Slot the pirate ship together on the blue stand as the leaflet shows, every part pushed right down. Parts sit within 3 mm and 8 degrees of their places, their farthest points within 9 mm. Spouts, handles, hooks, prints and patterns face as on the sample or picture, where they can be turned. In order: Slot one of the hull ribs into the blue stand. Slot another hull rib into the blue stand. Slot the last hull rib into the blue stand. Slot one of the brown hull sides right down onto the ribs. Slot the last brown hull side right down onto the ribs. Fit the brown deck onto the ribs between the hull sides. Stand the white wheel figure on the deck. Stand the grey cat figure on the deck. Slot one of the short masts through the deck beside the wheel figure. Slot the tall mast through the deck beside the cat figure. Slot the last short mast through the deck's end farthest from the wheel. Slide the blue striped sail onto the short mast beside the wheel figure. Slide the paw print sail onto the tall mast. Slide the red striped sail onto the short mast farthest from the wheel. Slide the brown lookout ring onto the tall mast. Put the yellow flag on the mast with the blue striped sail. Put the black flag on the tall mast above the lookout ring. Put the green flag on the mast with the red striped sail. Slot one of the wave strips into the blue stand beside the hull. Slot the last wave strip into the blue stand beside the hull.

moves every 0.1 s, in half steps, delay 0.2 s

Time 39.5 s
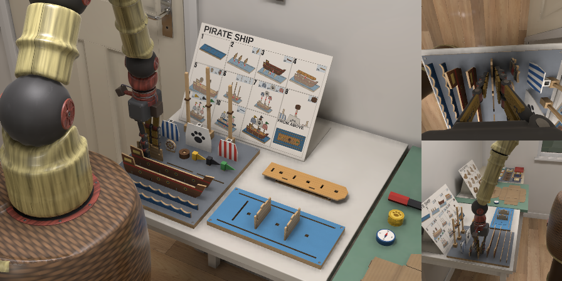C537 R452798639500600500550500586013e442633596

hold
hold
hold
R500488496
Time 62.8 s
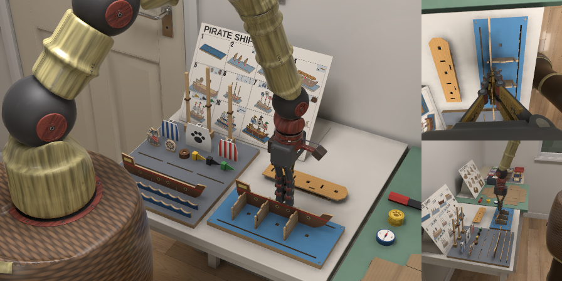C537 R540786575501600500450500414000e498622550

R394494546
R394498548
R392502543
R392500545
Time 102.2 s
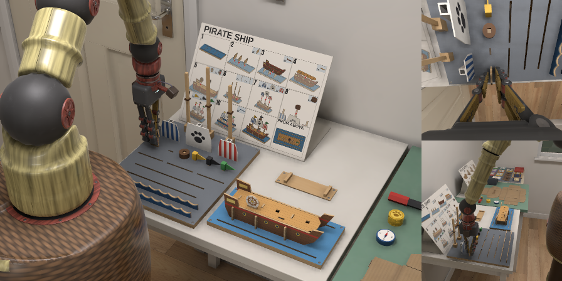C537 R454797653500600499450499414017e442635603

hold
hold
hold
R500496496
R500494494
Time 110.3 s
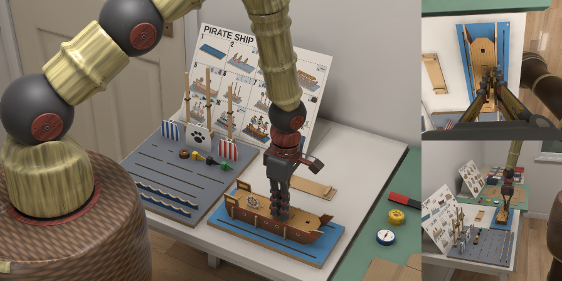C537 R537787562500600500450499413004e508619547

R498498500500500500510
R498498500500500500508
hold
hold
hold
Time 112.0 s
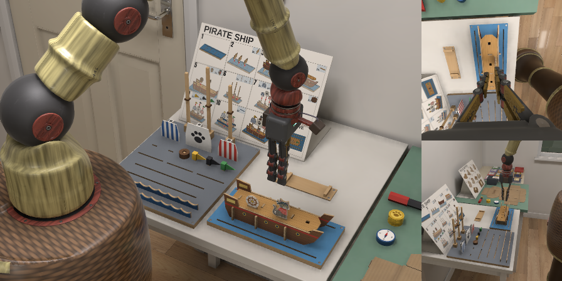C537 R535762570496600502450500414015e495600544

R471504612514500525500
R471504610516500523500
R471502610518500524500
R471502610516500523500
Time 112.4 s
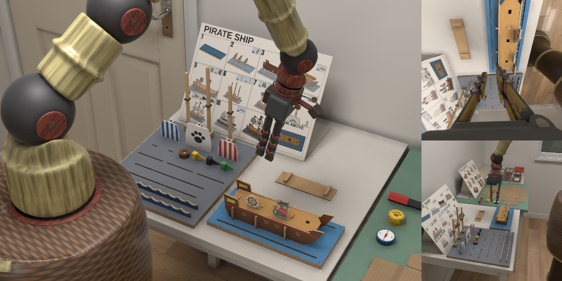C537 R530762593479597511450498414024e496607553

R471504612516500523500
R471506612516500523500
R471506610516502523500
R471504610516502523500
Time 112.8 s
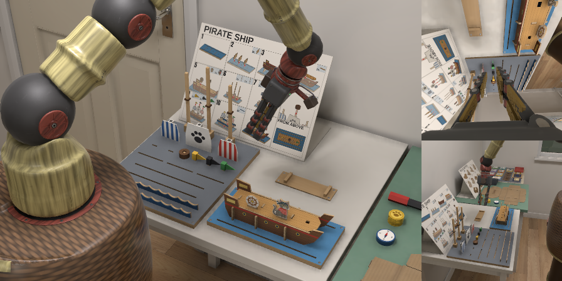C537 R525762615463591520450499413024e498617562

R465508608518500526500
R460512597516500521500
R453520578511502513500
R453520554
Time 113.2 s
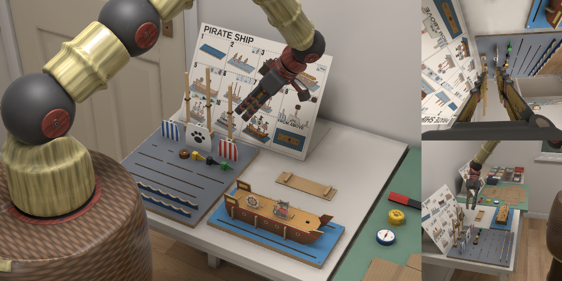C537 R519764638449581529450499413024e499631571

R461518531
R475510514
hold
hold
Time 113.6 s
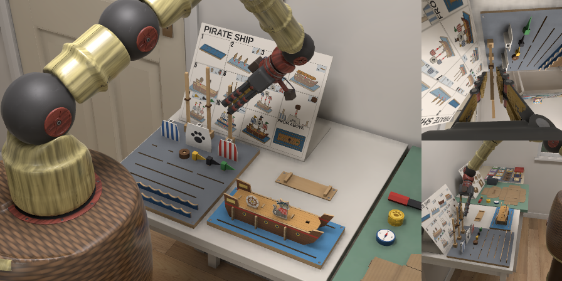C537 R510768651445577532449500414024e497638577

hold
hold
hold
hold
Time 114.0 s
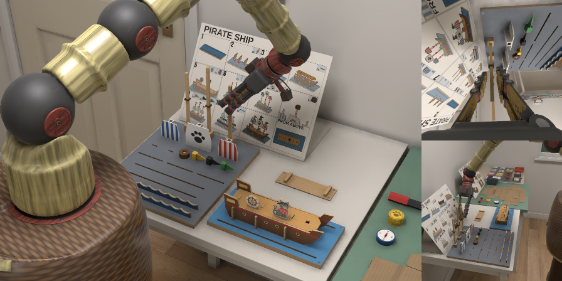C537 R509769652445577533449500414024e496639578

R500496496
hold
hold
R498496496
hold
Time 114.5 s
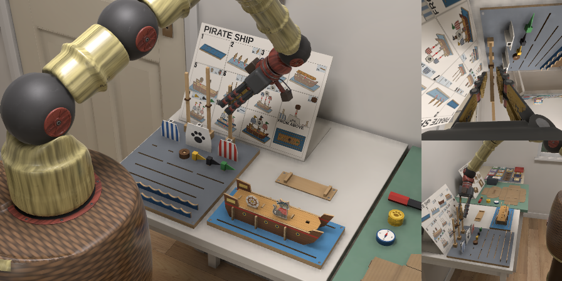C537 R509769652445577533449500414024e496639578

R498496498500500500476
R500496498
hold
hold
hold
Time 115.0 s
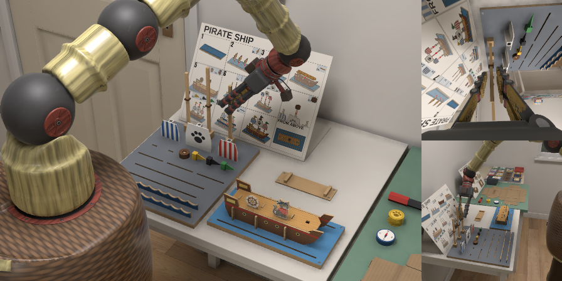C537 R509769652445577532449500414024e496639578

hold
hold
hold
hold
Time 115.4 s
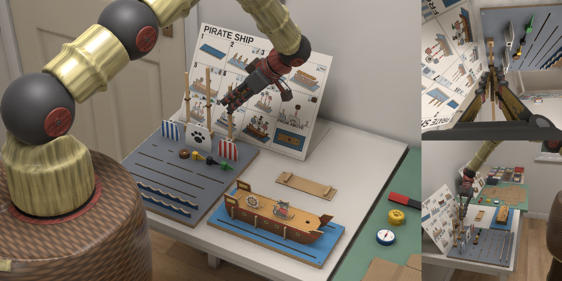C537 R509769652445577533449500414008e496639578

R498486496
R498472496
R498456496
R498446496
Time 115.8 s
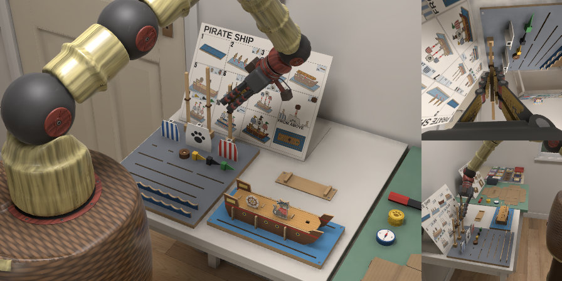C537 R509768652445577533449500414007e496638578

R501432486
R504426470
R509434439
R511450411
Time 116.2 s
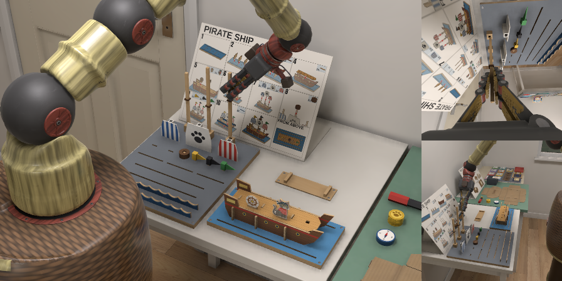C537 R509756650445577533449500414007e494630575

R515468395
R515480391
R515486389
R515488389498498502500
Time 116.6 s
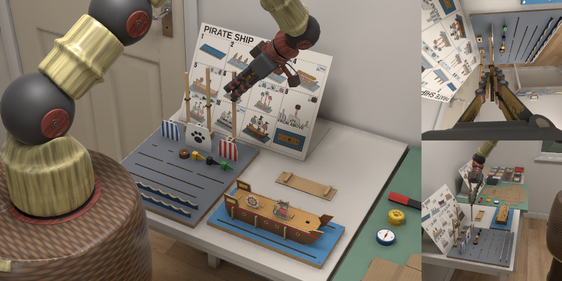C537 R512747632445577533449501414007e495617565

R515486389
R513488389
R513486389
R513488389
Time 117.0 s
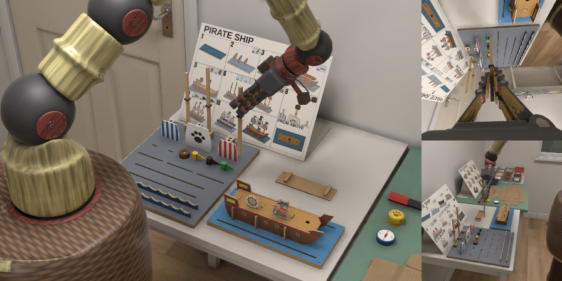C537 R515745610444576533449500414007e498610553

R513494391
R515502395
R511522419
R504540450500498500500
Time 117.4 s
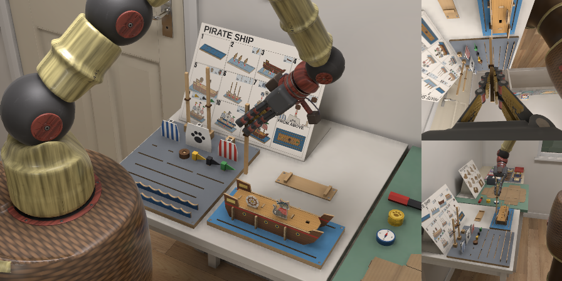C537 R518744587444576533449500414007e501605541

R500544480
R498532496
R498514500
hold
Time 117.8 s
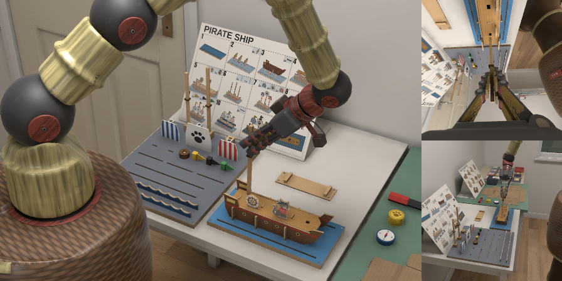C537 R520751578443576533450500414007e506609535

hold
hold
hold
hold
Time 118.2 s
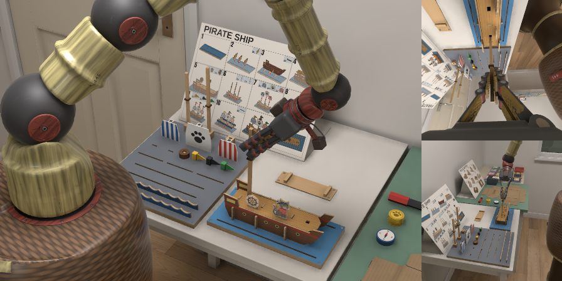C537 R520752578444576533450500414007e507610535

R496498502
R496498504
hold
hold
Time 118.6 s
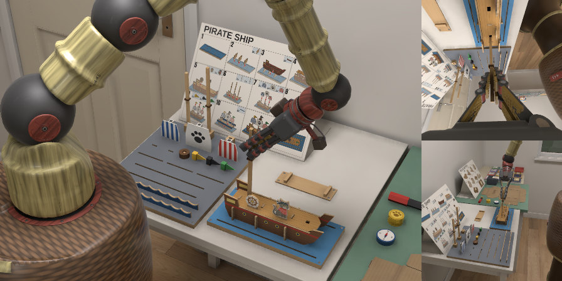C537 R520752578444576532450500414007e507610536

hold
R496506498
R496514498
R496518500
R498518500
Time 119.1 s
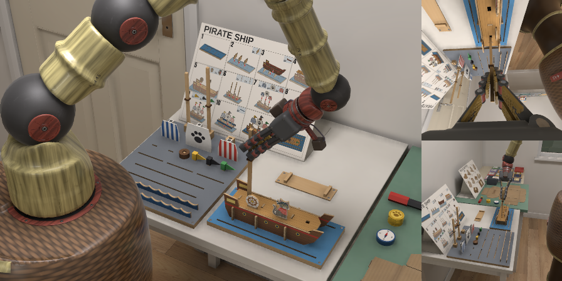C537 R519754578444576532450500413007e507611536

R498524500
R498532500
R496540500
R496542500
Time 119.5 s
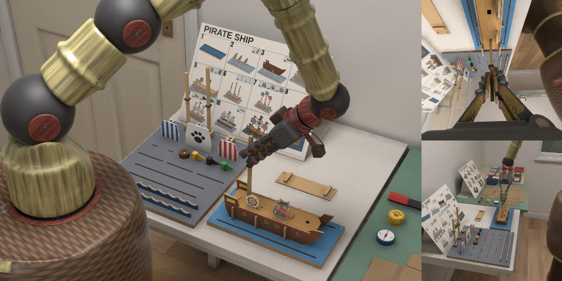C537 R520759578444576532450500414007e509614537

R496536500
R496528500
R496522500498500498500
R494520502
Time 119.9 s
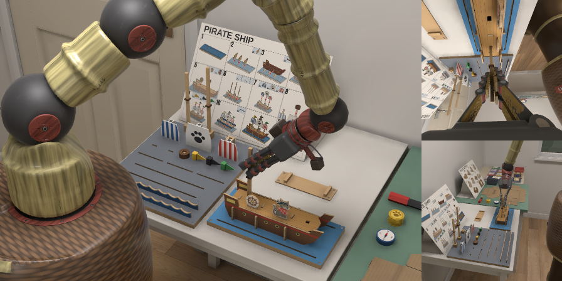C537 R519767578444576532450500413007e512621538

R494514502
hold
R498498500
R498492498
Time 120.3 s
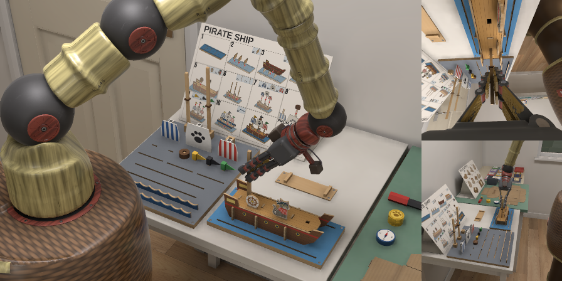C537 R519770579444576532450499413008e513624539

R498492498
hold
hold
R498492498500500500513
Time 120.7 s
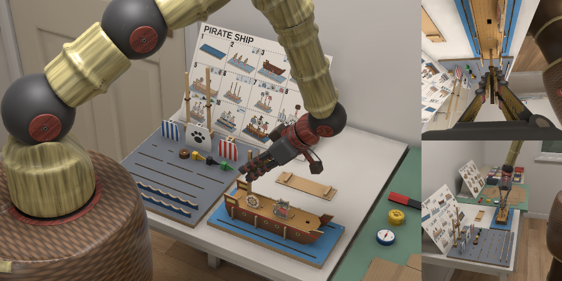C537 R519770578444576532450499413007e513623539

hold
R498492500
hold
hold
hold
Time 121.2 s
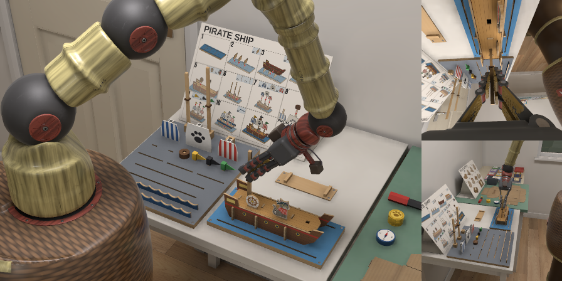C537 R519770578444576532450499413007e513623539

hold
hold
R504494496
R513488491
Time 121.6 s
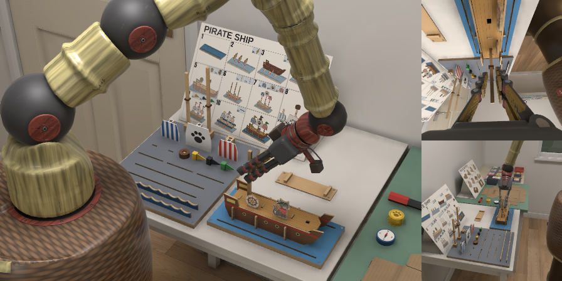C537 R519769578444576532450499413020e513623539

R532478481
R553466468
R559458487500500500504
R550456528
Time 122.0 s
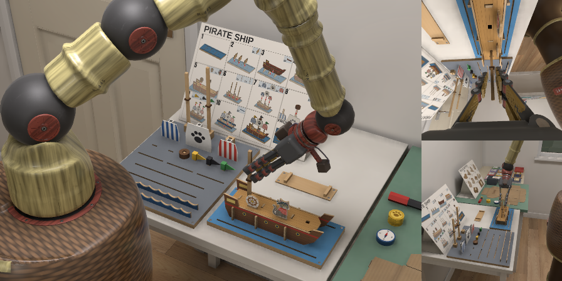C537 R524767576444576532450499413020e514622537

R522464576
R492478604
R471488614
R469490612
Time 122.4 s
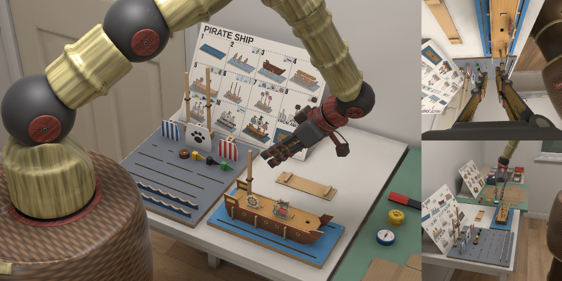C537 R533759584444576532450499413021e513622537

R471490610
R471490610
R471490612
R471490612
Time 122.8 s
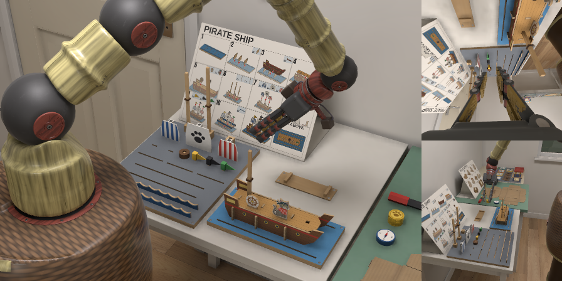C537 R527758607444577531450499413024e508623550

R469492612
R467492612
R459498605502502498500
R448510598
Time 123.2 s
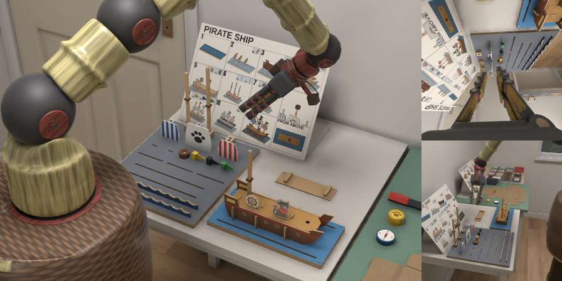C537 R522757631444577531450499413024e503627563

R435522585
R422536572
R419540558
R422540544
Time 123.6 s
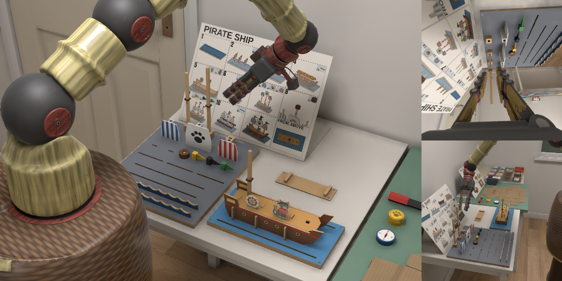C537 R510760651444577531450499413024e496632574

R439532531
R458522519
R477510508
R492504499
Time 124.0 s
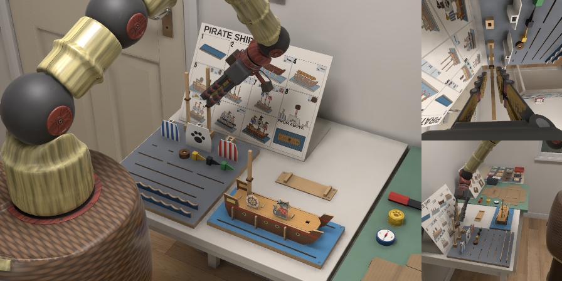C537 R496768660445577532450499414024e489636583

hold
hold
hold
hold
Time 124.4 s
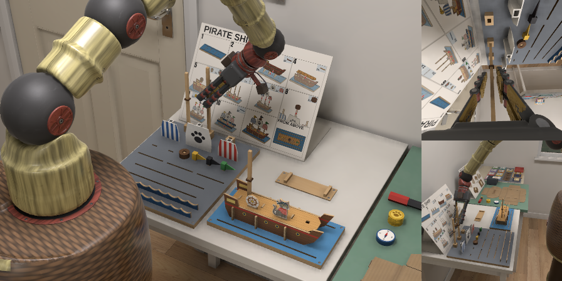C537 R494770661445577532450500414024e488637584

hold
R500494494
R503494492
R502494494
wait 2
